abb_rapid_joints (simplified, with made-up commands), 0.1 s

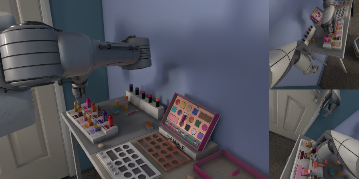R joints 82 5 -88 78 -123 43 -139, 469 275 89, 0 0 -100, 46 89 0, 5, tips 16 34 134, 17 64 135, 7 47 76, -11 44 68. L joints 23 91 -37 103 118 -48 -51, 524 501 161, 0 0 -100, -56 83 0, 14, tips 15 -29 135, 17 -73 135, 7 -47 80, -11 -43 71. Torso joints 791. Camera -79 -683 614, 64 66 -39, 71 -71 -3
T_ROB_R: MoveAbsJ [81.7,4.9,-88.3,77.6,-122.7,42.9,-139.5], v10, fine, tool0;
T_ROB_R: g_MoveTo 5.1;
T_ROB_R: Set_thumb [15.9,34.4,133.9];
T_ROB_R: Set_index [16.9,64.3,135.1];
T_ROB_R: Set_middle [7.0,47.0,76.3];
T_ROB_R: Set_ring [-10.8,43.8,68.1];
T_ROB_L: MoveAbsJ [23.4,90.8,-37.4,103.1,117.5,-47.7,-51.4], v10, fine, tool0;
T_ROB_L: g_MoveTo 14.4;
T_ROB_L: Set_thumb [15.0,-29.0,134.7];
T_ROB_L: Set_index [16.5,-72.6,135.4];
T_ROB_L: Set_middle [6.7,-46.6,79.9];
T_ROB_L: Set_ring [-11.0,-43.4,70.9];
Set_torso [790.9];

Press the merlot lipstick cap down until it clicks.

T_ROB_R: MoveAbsJ [81.7,4.9,-88.3,77.6,-122.6,42.9,-139.5], v10, fine, tool0;
T_ROB_R: g_MoveTo 0.0;
T_ROB_R: Set_thumb [16.9,48.2,130.0];
T_ROB_R: Set_index [18.6,51.8,130.7];
T_ROB_R: Set_middle [7.0,47.0,72.7];
T_ROB_R: Set_ring [-10.8,43.8,64.5];
T_ROB_L: Set_thumb [14.7,-29.1,134.7];
T_ROB_L: Set_index [15.6,-73.0,134.8];
T_ROB_L: Set_middle [7.1,-46.7,80.1];
T_ROB_L: Set_ring [-11.0,-43.4,71.0];
